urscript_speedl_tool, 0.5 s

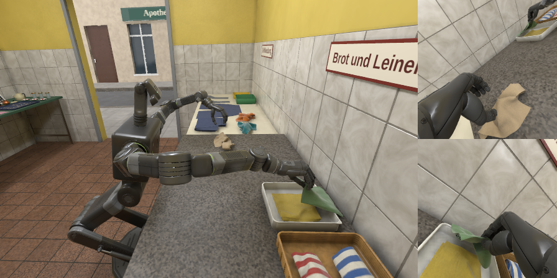R 355 482 639, 55 83 -9, 82 -56 -12, 0, tips 14 37 125, 21 49 125, 3 52 126, -13 47 122, -27 49 109. L 59 461 1295, 16 96 -24, -91 23 34, 46, tips 15 -17 124, 21 -77 125, 4 -78 125, -12 -78 122, -27 -79 109. Base. Camera 604, -1 41 91, 100 3 0

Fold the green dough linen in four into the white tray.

speedl(in_tool([-0.007, -0.070, 0.010, 0.19, 0.07, -0.09]), a=5) # right
rq_move(255) # right
set_thumb([0.000, 0.000, 0.000]) # right
set_index([0.000, 0.000, 0.000]) # right
set_middle([0.000, 0.000, 0.000]) # right
set_ring([0.000, 0.000, 0.000]) # right
set_little([0.000, 0.000, 0.000]) # right
speedl(in_tool([0.000, 0.000, 0.000, 0.00, 0.00, 0.00]), a=5) # left
rq_move(134) # left
set_thumb([0.000, 0.000, 0.000]) # left
set_index([0.000, 0.000, 0.000]) # left
set_middle([0.000, 0.000, 0.000]) # left
set_ring([0.000, 0.000, 0.000]) # left
set_little([0.000, 0.000, 0.000]) # left
set_base([0.000, 0.000, 0.000])
